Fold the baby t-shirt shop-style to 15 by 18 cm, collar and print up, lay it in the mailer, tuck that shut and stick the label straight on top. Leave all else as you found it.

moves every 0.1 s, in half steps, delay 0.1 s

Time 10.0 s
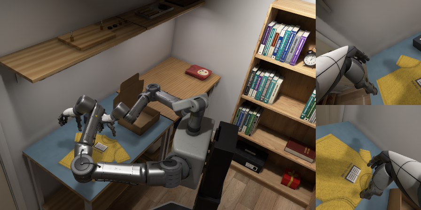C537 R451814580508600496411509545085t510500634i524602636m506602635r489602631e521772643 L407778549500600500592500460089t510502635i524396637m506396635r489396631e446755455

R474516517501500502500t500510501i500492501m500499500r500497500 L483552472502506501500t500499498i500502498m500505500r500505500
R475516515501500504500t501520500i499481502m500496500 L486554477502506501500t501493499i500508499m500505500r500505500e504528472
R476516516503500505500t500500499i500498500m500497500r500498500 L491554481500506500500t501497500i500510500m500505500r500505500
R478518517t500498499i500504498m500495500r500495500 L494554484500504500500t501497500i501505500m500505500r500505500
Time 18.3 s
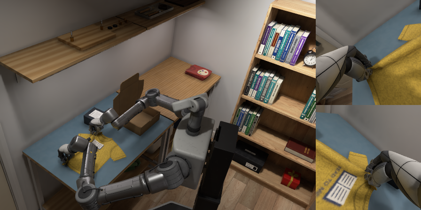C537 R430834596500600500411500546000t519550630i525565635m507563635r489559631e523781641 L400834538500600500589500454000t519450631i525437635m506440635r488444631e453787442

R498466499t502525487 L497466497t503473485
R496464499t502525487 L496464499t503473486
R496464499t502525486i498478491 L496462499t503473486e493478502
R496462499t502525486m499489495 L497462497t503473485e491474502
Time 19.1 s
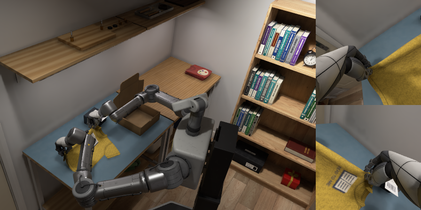C537 R427818596500600500411500546000t519551631i528563635m506561635r489558631e519772642 L397818538500600499589500454000t519450631i522436636m506440635r489445631e450776442

R494450498t503525486 L493450496t503473485i500525489
R494448498t503525486e487468496 L494448498t503473485
R496464499t503525486 L496464499t503473485
Rt503525486 L501484498t503473485
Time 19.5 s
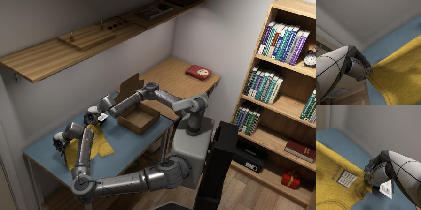C537 R426809596500600500411500546000t519551631i528563635m506561635r489557631e518767641 L396809537500600499589499454000t519450631i521436636m506440635r489445631e449772442

Rt503525486 L501496498t503473485
Rt503525486 Lt503473485
R502498499t503525486 Lt503473485
Rt503525486 Lt503473485
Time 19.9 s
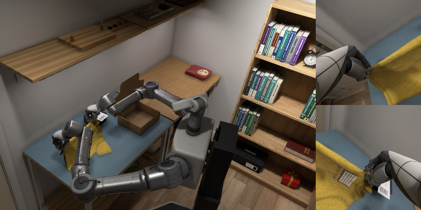C537 R425807596500600500411500546000t519551631i528563635m506561635r489557631e517766641 L395807537500600499589499454000t519450631i521436636m506441635r489445631e448771443

Rt503525486 Lt503473485
R502496499t503525486 L504498499t503473485
Rt503525486 Lt503473485
R502498499t503525486 L502498499t503473485
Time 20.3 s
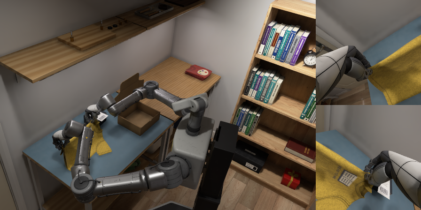C537 R426807596500600500411500546000t519551631i528563635m506561635r489557631e517766641 L396807537500600499589499454000t519450631i521436636m506441635r489445631e448771442

Rt503525486 Lt503473485
Rt503525486 Lt503473485
R502498499t503525486 Lt503473485
Rt503525486 Lt503473485
R501492498t503525486 L501492498t503473485
R496476501501500502500t503525486 L496476499501500502500t503473485
R493460502t503525486 L492460500t503473485
R491454503501500502500t503525486 L489454501501500502500t503473485
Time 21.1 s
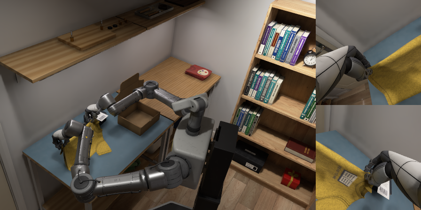C537 R425805596500600500411499546000t519551631i528563635m506561635r489557631e517765641 L395805538500600500589500454000t519450631i521436636m506441635r489445631e448770443

R489452503501500502500t503525486 L489454503501500502500t503473485
R489456503501500502500t503525486 L489456503503500503500t503473485
R488456505503498503500t503525486 L487458502503500503500t503473485
R486458504503498505500t503525486 L487458502501500504500t503473485
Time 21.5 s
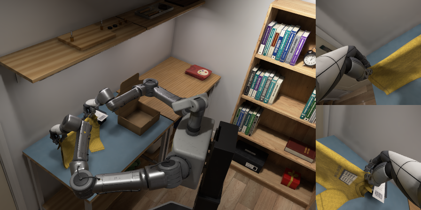C537 R422796596498600501411498546000t519551631i528563635m506561635r489557631e515761640 L392796538498600501589502454000t519450631i521436636m506441635r489445631e447765444

R486458504t503525486 L487460502501500504500t503473485
R486460504501500502500t503525486 L486460504t503473485
R486462504501500502500t503525486e492474493 L484460504503500503500t503473485
R486464504501500504500t503525486e488478490 L484464504t503473485e496476513
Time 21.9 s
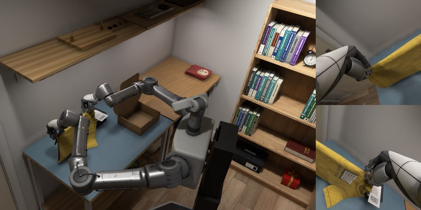C537 R419787598496600502411495545000t519551631i528563635m506561635r489557631e514756639 L389788539496600502589505454000t519450631i521436636m506440635r489445631e447761446

R486462504t503525486 L484464504501500504500t503473485
R486464504503500503500t503525486 L484464504503500505500t503473485
R484468506503500503500t503525486 L486466504t503473485
R482468505503500505500t503525486 L484466506501500504500t503473485
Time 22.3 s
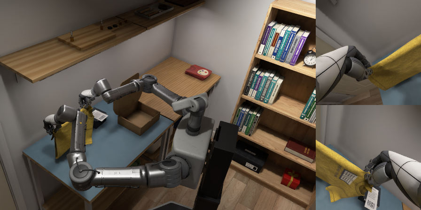C537 R415779599493600504411492545000t519551631i528563635m506561635r489557631e511751638 L384780540493600504589508454000t519450631i521436636m506440635r489445631e446755448

R482468505t503525486 L481468507501500504500t503473485
R483468508501500504500t503525486 L481470507503500505500t503473485
R481470507503500505500t503525486 L481470507t503473485
R481470507t503525486 L481472507503500505500t503473485
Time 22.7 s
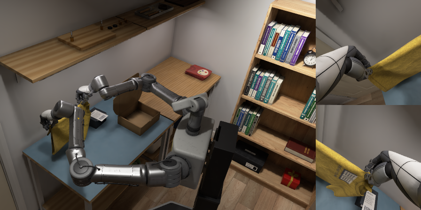C537 R410773601491599505411490545000t519551631i528563635m506561635r489557631e509748636 L380773542491599505588511454000t519450631i521436636m506440635r489445631e446752452

R481472509503500505500t503525486 L479470506t503473485
R479472508t503525486 L479472506501500504500t503473485
R481476507t503525486 L483478508501500504500t503473485
R491486503501500502500t503525486 L491486503t503473485
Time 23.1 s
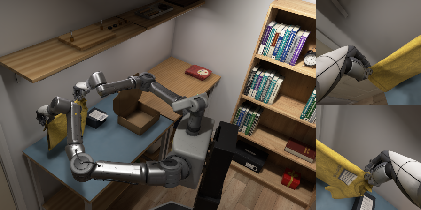C537 R406768602488599506412487545000t519551631i528563635m506561635r489557631e508746634 L375768544489599506588513454000t519450631i521436636m506440635r489445631e446750455

Rt503525486 L498494499t503473485
Rt503525486 Lt503473485
Rt503525486 Lt503473485
Rt503525486 Lt503473485
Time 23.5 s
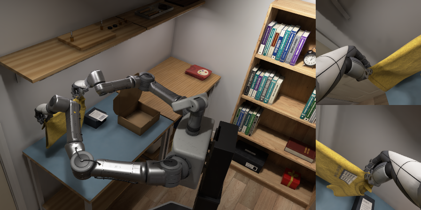C537 R404767603488599507412486545000t519551631i528563635m506561635r489557631e507746633 L374767544487599506588514454000t519450631i521436636m506440635r489445631e446749456

Rt503525486 Lt503473485
Rt503525486 Lt503473485
Rt503525486 Lt503473485
Rt503525486 Lt503473485
